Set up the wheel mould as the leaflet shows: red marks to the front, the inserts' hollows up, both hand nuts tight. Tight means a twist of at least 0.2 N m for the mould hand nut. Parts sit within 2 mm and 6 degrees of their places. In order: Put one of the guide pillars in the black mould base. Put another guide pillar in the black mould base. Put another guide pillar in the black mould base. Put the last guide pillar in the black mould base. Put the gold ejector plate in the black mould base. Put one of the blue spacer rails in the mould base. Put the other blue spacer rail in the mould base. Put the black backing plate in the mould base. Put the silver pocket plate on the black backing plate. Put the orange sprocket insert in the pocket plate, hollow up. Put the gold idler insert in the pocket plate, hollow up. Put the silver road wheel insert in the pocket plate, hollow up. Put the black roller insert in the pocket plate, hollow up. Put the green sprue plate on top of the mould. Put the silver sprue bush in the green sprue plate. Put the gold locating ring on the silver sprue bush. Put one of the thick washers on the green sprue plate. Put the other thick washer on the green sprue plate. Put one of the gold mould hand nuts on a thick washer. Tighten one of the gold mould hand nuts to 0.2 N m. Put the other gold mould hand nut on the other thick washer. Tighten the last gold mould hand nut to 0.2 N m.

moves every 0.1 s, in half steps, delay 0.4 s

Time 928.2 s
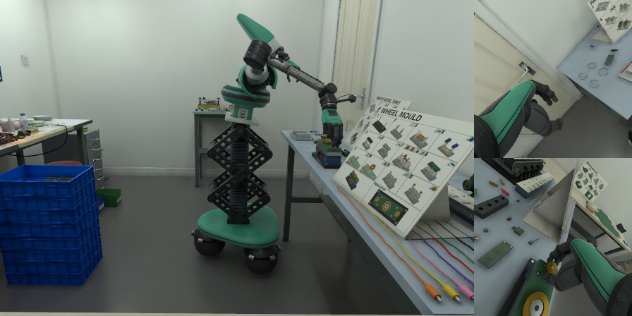C516 R602572554501600500485500401019t515529624i524563625m506564624r490543556l478541551e526489582 L599516794501600500403501525036t515479624i524428625m506427626r490460566l479461560e517517834

Rt503513497i499492498m500494499
Rt501505499i500497499m500498499
R502500500t500499500i500500499m500500499
R502500500t500499500i500501500m500501500
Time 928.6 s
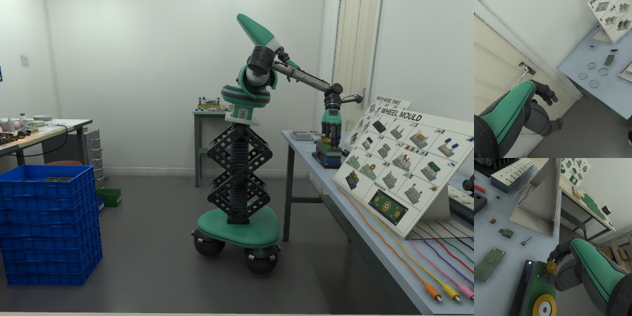C516 R602572554500600500476500403019t515530624i524564625m506564625r490543556l478541551e528492581 L599516794501600500403501525036t515479624i524428625m506427626r490460566l479461560e517517834

R500500500500496500500t500498500i500502500m500502500
R500498500500480500500t500498500i500502500m500502500
R500500500500456500500t500496500i500504500m500504500
R500500500500430500500
R498498500500412498500r500499501l500499501
R498498502500402498500r500497503l501498503
